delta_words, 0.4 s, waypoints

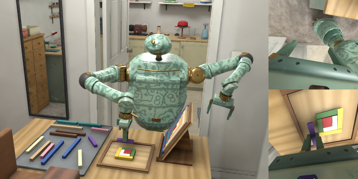R -32 736 1326, -1 100 1, -20 1 -98, 16. L 512 695 1557, -13 96 23, -94 -19 27, 110. Base. Camera 806, 1 33 94, 100 -2 0

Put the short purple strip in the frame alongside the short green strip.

R right 14 down 13 near 13 tipnear 1 close 7 L right 0 tipaway 0 B500500500
